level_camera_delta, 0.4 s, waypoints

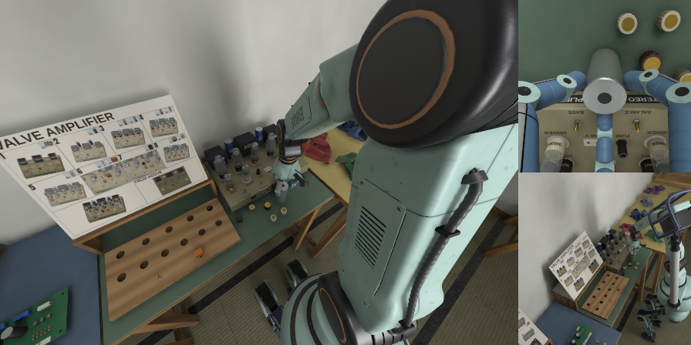R 90 538 383, 1 100 0, -100 1 -4, 42, tips 0 -29 146, 25 15 146, -26 15 146. Base. Camera 629, 0 77 64, 100 0 0

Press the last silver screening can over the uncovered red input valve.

R498488500499500500480t500523490i472484484m528484484 B500500500
